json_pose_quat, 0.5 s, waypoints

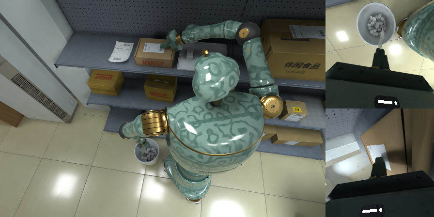R 586 128 1194, 35 76 -55, -22 -50 -84, 0. L 199 379 528, 0 1 -100, -66 -75 -1, 0. Base. Camera -256 217 1932, 49 -3 -87, -15 -99 -5
{"right": {"position": [0.586, 0.128, 1.194], "rotation": [0.463, -0.861, 0.183, -0.102], "gripper": 0.000}, "left": {"position": [0.199, 0.379, 0.528], "rotation": [0.003, -0.936, 0.353, 0.000], "gripper": 0.000}, "base": [0.000, 0.000, 0.000]}

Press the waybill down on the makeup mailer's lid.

{"right": {"position": [0.583, 0.124, 1.218], "rotation": [0.462, -0.860, 0.186, -0.105]}, "left": {"position": [0.200, 0.379, 0.528]}}
